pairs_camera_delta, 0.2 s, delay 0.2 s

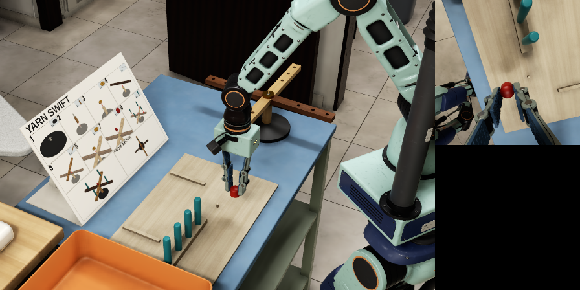R 46 100 1606, 0 79 62, -89 -28 36, 23. Base. Camera 1191, 1 -79 -62

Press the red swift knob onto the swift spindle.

position x=+29 y=-87 z=+68 rotation rx=+0.3 ry=+0.1 rz=-0.1 grip=-23 | base forward=+0 left=+0 turn_left=+0.0
